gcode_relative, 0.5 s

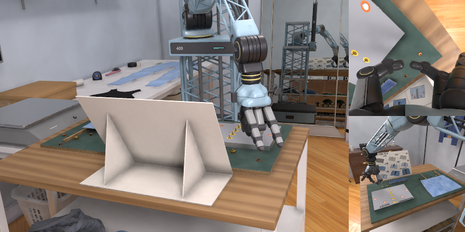R 794 468 78, 1 1 -100, 77 64 1, 13, tips 0 -19 158, 30 125 157, 0 17 160, -30 123 159. Base. Camera 1952 777 520, -86 -43 -29, -43 90 -7

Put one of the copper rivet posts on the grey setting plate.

G91 G1 X30.9 Y26.3 Z-37.8 A-0.3 B0.5 C-0.4 S12.8
